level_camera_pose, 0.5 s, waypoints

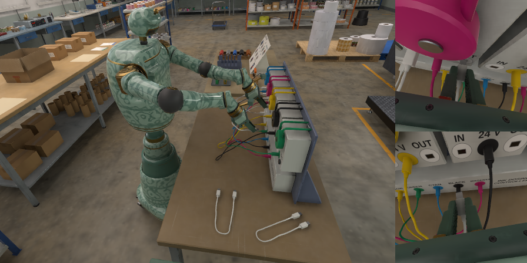R 233 628 880, 66 75 -3, -4 -1 -100, 15. L 328 604 1061, 64 77 -9, -16 2 -99, 15. Base. Camera 1674, -3 58 81, 100 5 0
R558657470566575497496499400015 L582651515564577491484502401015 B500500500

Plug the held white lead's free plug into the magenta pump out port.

R558657470566575496496499400000 L586651515564576491484502401000 B500501500
